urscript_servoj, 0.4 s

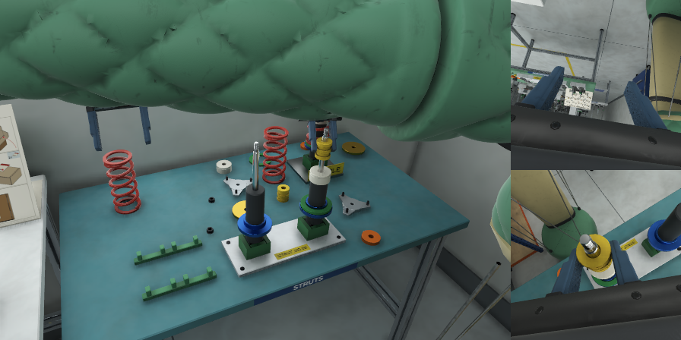R joints 70 14 -88 94 -65 86 -88, 564 192 288, -69 18 -70, 26 97 0, 36. L joints 115 77 -130 99 108 -116 21, 542 643 387, -71 0 -70, 0 -100 0, 80. Torso joints 814. Camera -136 605 744, 79 -27 -55, -31 -95 2
servoj([1.2245, 0.2412, -1.5297, 1.6357, -1.1265, 1.4965, -1.5315]) # right
rq_move(171) # right
servoj([2.0039, 1.3448, -2.2746, 1.7292, 1.8832, -2.0178, 0.3632]) # left
rq_move(70) # left
set_torso([0.814])

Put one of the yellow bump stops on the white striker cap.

servoj([1.1874, 0.2359, -1.5522, 1.6047, -1.1642, 1.4782, -1.5685]) # right
rq_move(193) # right
